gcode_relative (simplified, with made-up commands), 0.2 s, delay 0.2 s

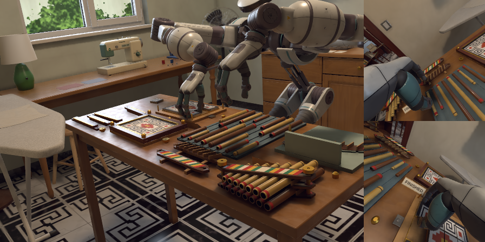R 732 141 833, 0 0 -100, 99 10 0, 48, tips 20 24 153, 30 92 155, 5 92 155. L 816 507 977, 0 0 -100, -100 -1 0, 58, tips 22 -19 153, 30 -97 155, 6 -97 155. Base. Camera 1543 1336 1265, -50 -81 -31, -82 56 -10

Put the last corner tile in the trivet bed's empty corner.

T1 G91 G1 X0.0 Y0.0 Z0.0 A0.0 B0.0 C0.0 S60.1
T1 M100 (thumb) 1.0 -6.2 -0.1
T1 M100 (index) 0.0 4.3 0.0
T1 M100 (middle) 0.0 3.3 0.0
T2 G91 G1 X0.0 Y0.0 Z0.0 A0.0 B0.0 C0.0 S57.7
